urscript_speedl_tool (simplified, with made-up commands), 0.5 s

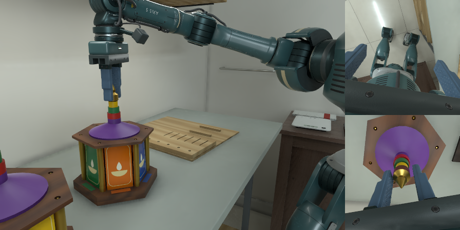R -143 108 597, 0 100 0, -22 0 -98, 33. L 235 -106 398, 0 100 0, -48 0 88, 110. Base. Camera 345, 0 26 97, 100 -1 0

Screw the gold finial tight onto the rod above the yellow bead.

right: speedl(in_tool([-0.001, 0.000, 0.000, 0.00, -0.01, -1.25]), a=5)
right: rq_move(205)
left: speedl(in_tool([0.000, 0.000, 0.000, 0.00, 0.00, 0.00]), a=5)
left: rq_move(0)
set_base([0.000, 0.000, 0.000])
